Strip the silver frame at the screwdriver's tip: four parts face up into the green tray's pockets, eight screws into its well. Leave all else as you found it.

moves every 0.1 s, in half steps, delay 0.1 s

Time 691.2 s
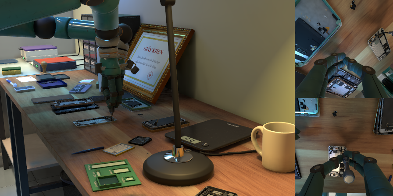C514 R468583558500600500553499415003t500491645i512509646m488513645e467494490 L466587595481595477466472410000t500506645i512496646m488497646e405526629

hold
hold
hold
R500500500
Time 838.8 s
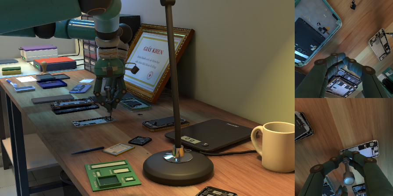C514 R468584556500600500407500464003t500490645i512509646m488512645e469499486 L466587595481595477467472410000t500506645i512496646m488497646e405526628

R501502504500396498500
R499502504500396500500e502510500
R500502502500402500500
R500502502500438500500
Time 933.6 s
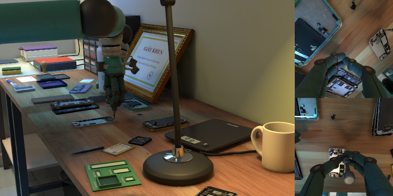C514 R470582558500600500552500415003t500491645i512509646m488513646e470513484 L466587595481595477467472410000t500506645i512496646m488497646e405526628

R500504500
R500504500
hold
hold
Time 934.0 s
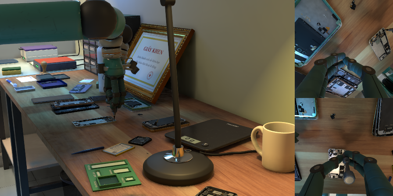C514 R470583558500600500552500415004t500490645i512509646m488513646e470513484 L466587595481595477466472410000t500506645i512496646m488497646e405526628

Rt500517492i500492497m500481492
Rt500519490i500490496m500480490
Rt500521489i500489495m500478490
hold
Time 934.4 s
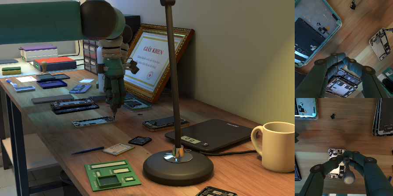C514 R470583558500600500552500415003t500491645i512509646m488513645e470513484 L466587595481595477467472410000t500506645i512496646m488497646e405526628

hold
hold
hold
hold
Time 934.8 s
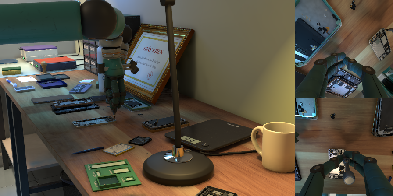C514 R470583558500600500552500415003t500491645i512509646m488513645e470513484 L466587595481595477466472410000t500506645i512496646m488497646e405526628

hold
hold
R500500500
R500498500
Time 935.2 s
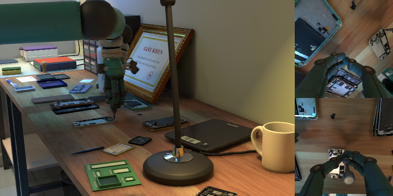C514 R470583558500600500552500415003t500491645i512509646m488513645e470513484 L466587595481595477466472410000t500506645i512496646m488497646e405526628

Rt500518491i500491497m500480491
Rt500514493i500495498m500483492
R500500500
R500502500
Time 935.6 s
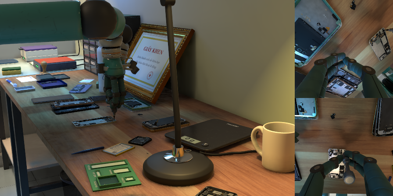C514 R470583558500600500552500415004t500490645i512509646m488513646e470513484 L466587595481595477466472410000t500506645i512496646m488497646e405526628

R500504500
R500504500
Rt500516492i500493497m500482492
Rt500518491i500491496m500481491
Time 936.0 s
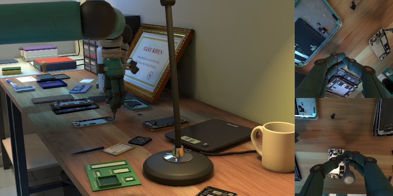C514 R470583558500600500552500415004t500490645i512509646m488513645e470513484 L466587595481595477466472410000t500506645i512496646m488497646e405526628

Rt500520490i500490496m500479490
Rt500521489i500489496m500478490
hold
hold
hold
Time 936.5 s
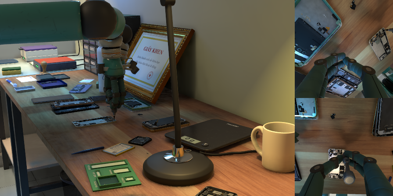C514 R470583558500600500552500415003t500491645i512509646m488513645e470513484 L466587595481595477467472410000t500506645i512496646m488497646e405526628

hold
hold
hold
hold
hold
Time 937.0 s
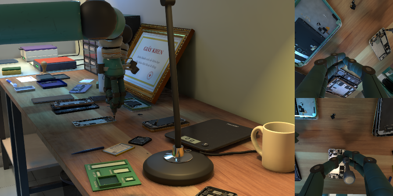C514 R470583558500600500552500415003t500491645i512509646m488513645e470513484 L466587595481595477466472410000t500506645i512496646m488497646e405526628

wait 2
R500502498
R500498498
hold
Rt500518491i500491496m500480491
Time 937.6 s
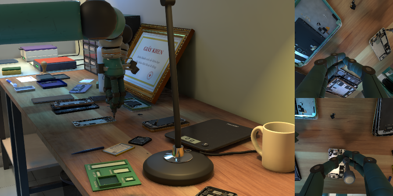C514 R470583558500600500552500415003t500491645i512509646m488513646e470513484 L466587595481595477467472410000t500506645i512496646m488497646e405526628

R500502500t500514493i500494497m500483492
hold
R500504500
hold
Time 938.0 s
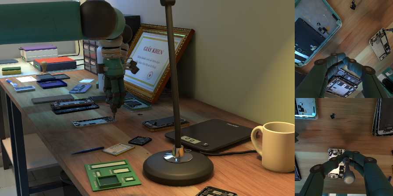C514 R470583558500600500552500415004t500490645i512509646m488513645e470513484 L466587595481595477466472410000t500506645i512496646m488497646e405526628

R500504500t500516492
Rt500518491i500492496m500481491
Rt500520490i500490496m500479491
Rt500521489i500489496m500478490
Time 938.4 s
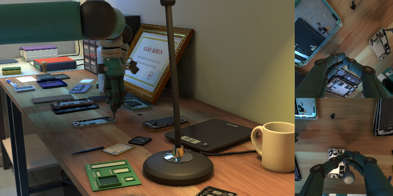C514 R470583558500600500552500415003t500490645i512509646m488513645e470513484 L466587595481595477467472410000t500506645i512496646m488497646e405526628

hold
hold
hold
hold
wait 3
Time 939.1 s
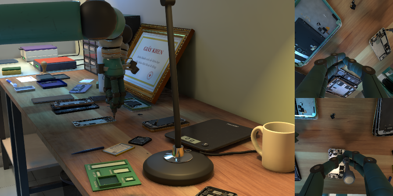C514 R470583558500600500552500415003t500491645i512509646m488513645e470513484 L466587595481595477466472410000t500506645i512496646m488497646e405526628

hold
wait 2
R500502500
R500500500
R500498500
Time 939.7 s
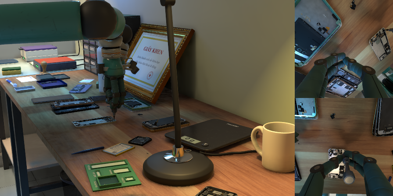C514 R470583558500600500552500415003t500490645i512509646m488513645e470513484 L466587595481595477466472410000t500506645i512496646m488497646e405526628

Rt500518491i500491496m500480491
R500500500t500514493i500494497m500483492
R500504500
hold
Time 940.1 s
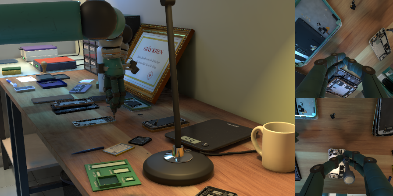C514 R470583558500600500552500415004t500490645i512509646m488513645e470513484 L466587595481595477466472410000t500506645i512496646m488497646e405526628

R500504500i500494498m500483493
Rt500517492i500493497m500482492
Rt500519490i500491496m500480491
Rt500521489i500489495m500479490
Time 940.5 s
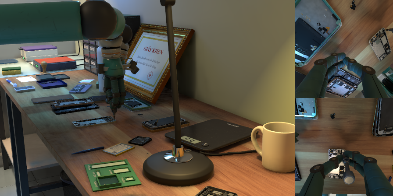C514 R470583558500600500552500415004t500490645i512509646m488513645e470513484 L466587595481595477466472410000t500506645i512496646m488497646e405526628

hold
hold
hold
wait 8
R500502498
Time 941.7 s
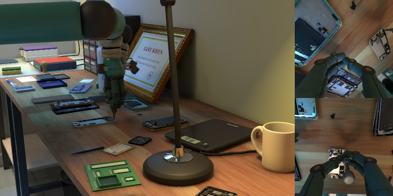C514 R470583558500600500552500415003t500491645i512509646m488513645e470513484 L466587595481595477466472410000t500506645i512496646m488497646e405526628

R500500498
hold
Rt500518491i500491497m500480491
Rt500514493i500495498m500483493
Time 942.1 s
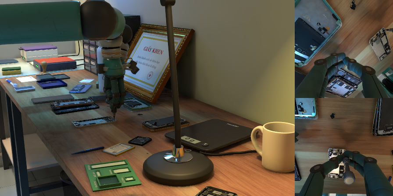C514 R470583558500600500552500415003t500490645i512509646m488513645e470513484 L466587595481595477466472410000t500506645i512496646m488497646e405526628

R502502500
R502504500
R500506500
Rt500517492i500492497m500481492
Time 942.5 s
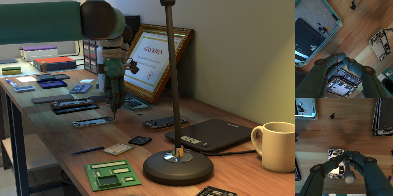C514 R470583558500600500552500415004t500490645i512509646m488513646e470513484 L466587595481595477466472410000t500506645i512496646m488497646e405526628

Rt500519491i500490496m500480491
Rt500521489i500489495m500478489
hold
hold
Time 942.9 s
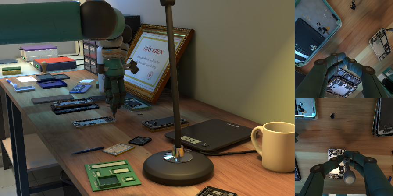C514 R470583558500600500552500415003t500491645i512509646m488513645e470514484 L466587595481595477467472410000t500506645i512496646m488497646e405526628

hold
hold
hold
hold
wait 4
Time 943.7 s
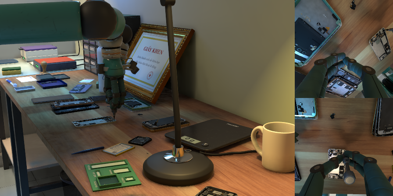C514 R470583558500600500552500415003t500491645i512509646m488513645e470514484 L466587595481595477466472410000t500506645i512496646m488497646e405526628

hold
R500504500498470500500e499494506
R498504500498436500500
R498504500500412500500
R496504499500398500500t500518491i500491497m500480491
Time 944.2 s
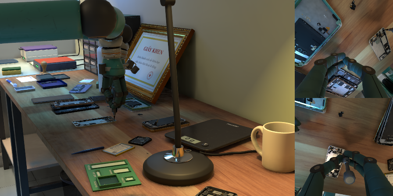C514 R470583558500600500575500434003t500491645i512509646m488513645e470513485 L466587595481595477467472410000t500506645i512496646m488497646e405526628

R496504499500392500500t500521489i500489496m500478490e500500502
R496504499500390500500
R498504498500390500500i500489495
R499504496498390500500e500500500
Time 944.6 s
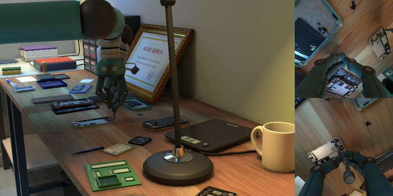C514 R469583558500600500599500517003t500491645i512509646m488513645e470513484 L466587595481595477466472410000t500506645i512496646m488497646e405526628

R499504496498390500500
R499504496500390500500
R499504496500392500500e501500494
R501504496498392500500
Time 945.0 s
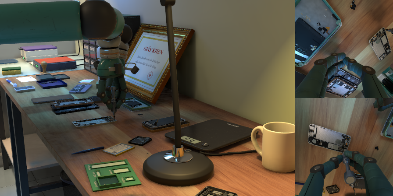C514 R469583557500600500564500576003t500491645i512509646m488513645e470513484 L466587595481595477466472410000t500506645i512496646m488497646e405526628

R501504496498390500500
R501504496500396500500
R502504498500434500500e500498498
hold
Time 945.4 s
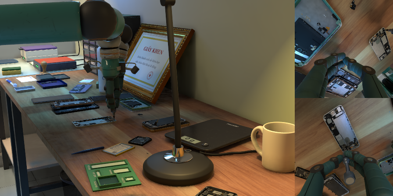C514 R469583556500600500496500600003t500491645i512509646m488513645e470514483 L466587595481595477466472410000t500506645i512496646m488497646e405526629

R500504500
hold
hold
hold
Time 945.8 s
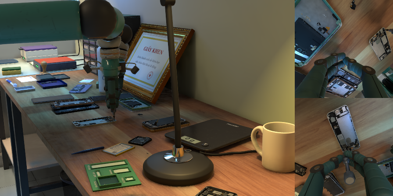C514 R469583556500600500491500600003t500491645i512509646m488513645e470513483 L466587595481595477466472410000t500506645i512496646m488497646e405526629

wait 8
R500504500498468500500
R502504498498434500500
R502504498500412500500
R502504498500398500500e500498498
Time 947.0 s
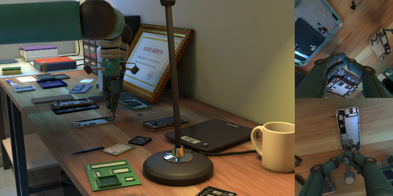C514 R470583556500600500453500588003t500491645i512509646m488513645e470513482 L466587595481595477466472410000t500506645i512496646m488497646e405526629

R502504500498390500500
R504504499498390500500
R504504499498390500500
R504504499500390500500e500500500
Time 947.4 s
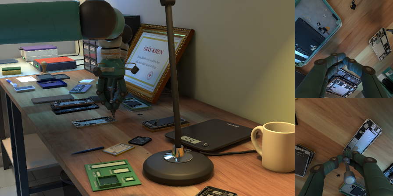C514 R470583556500600500407500537003t500491645i512509646m488513645e470513483 L466587595481595477467472410000t500506645i512496646m488497646e405526628

R502504502500390500500
R502504502498390500500
R503504504498390500500e501500504
R503504504500390500500
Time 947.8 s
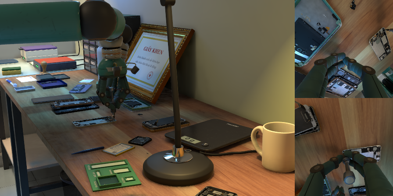C514 R471583557500600500413500450003t500491645i512509646m488513645e470513483 L466587595481595477466472410000t500506645i512496646m488497646e405526628

R502504502500390500500
R500504502498398500500
R500504502498434500500
R500504502500474500500e499496504
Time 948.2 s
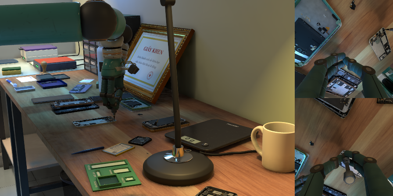C514 R471583557500600500464500407003t500491645i512509646m488513645e470514484 L466587595481595477466472410000t500506645i512496646m488497646e405526629

R500504500
hold
Rt500518491i500492497m500480491
Rt500519490i500491496m500479490
